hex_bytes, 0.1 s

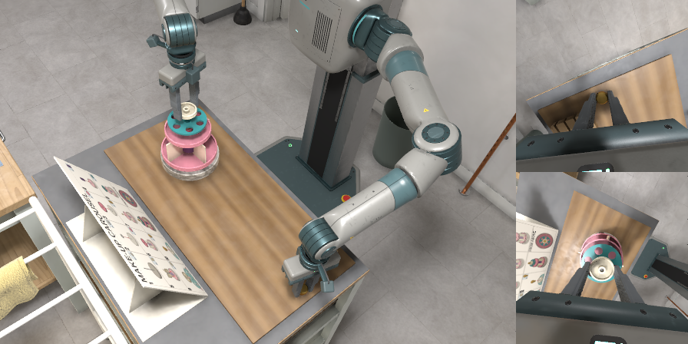R -144 948 950, 0 100 1, 59 0 81, 57. L 184 1143 513, 0 100 0, -92 0 -40, 28. Base. Camera 1175, 5 79 61, 100 -6 0

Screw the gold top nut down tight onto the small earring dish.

7FC803837800800800A208008008007FD7F7802FFF800800800
